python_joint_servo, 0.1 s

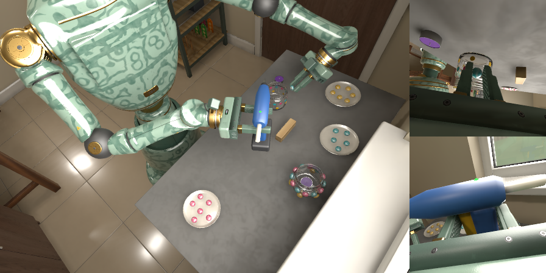R joints 51 3 -68 85 -21 -32 -103, 564 174 1036, 73 68 1, 68 -73 1, 51. L joints 51 51 -41 41 148 -130 -79, 434 443 854, -22 -67 -71, 95 -31 0, 18. Torso joints 342. Base. Camera 845 -118 1625, -50 19 -84, 57 80 -16
right.servo_j([0.896, 0.047, -1.190, 1.488, -0.368, -0.560, -1.796])
right.gripper.move(0.051)
left.servo_j([0.882, 0.884, -0.723, 0.723, 2.579, -2.276, -1.380])
left.gripper.move(0.018)
torso.move(0.342)
base.move(0.000, 0.000, 0.000)

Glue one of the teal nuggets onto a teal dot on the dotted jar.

right.servo_j([0.896, 0.047, -1.189, 1.490, -0.368, -0.561, -1.795])
right.gripper.move(0.050)
left.servo_j([0.828, 0.893, -0.709, 0.797, 2.551, -2.209, -1.387])
left.gripper.move(0.014)
